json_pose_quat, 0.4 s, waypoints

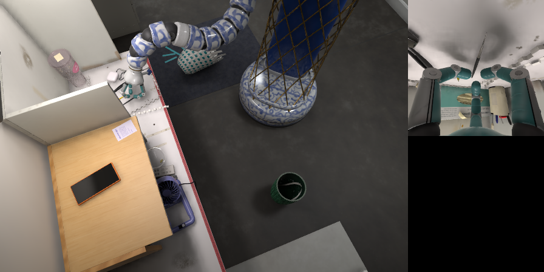R 770 -629 775, 49 -16 -86, 68 69 26, 19, tips 0 -18 133, 16 9 133, -15 9 133. Camera 1192 -3 1821, -33 -19 -92, -41 91 -4
{"arm": {"position": [0.770, -0.629, 0.775], "rotation": [0.267, 0.394, 0.879, 0.029], "gripper": 0.019, "thumb": [0.000, -0.018, 0.133], "index": [0.016, 0.009, 0.133], "middle": [-0.015, 0.009, 0.133]}}

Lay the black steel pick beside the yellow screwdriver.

{"arm": {"position": [0.731, -0.616, 0.839], "rotation": [0.308, 0.390, 0.867, 0.034], "index": [0.015, 0.010, 0.133]}}
